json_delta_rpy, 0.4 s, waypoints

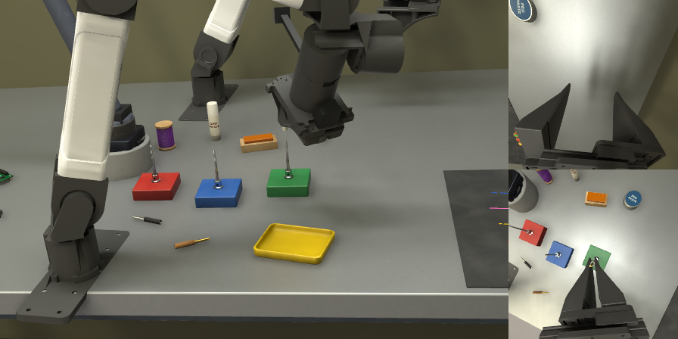R 289 -57 962, -31 40 -86, 77 63 2, 6. L 398 295 971, -4 -5 -100, 2 100 -5, 75. Camera 517 -1046 1362, -25 87 -42, 97 23 -9

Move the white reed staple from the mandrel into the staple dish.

{"right": {"position": {"x": 24.0, "y": -73.5, "z": 6.6}, "rotation": {"roll": -18.9, "pitch": -16.7, "yaw": 1.5}, "grip": 0.00}}
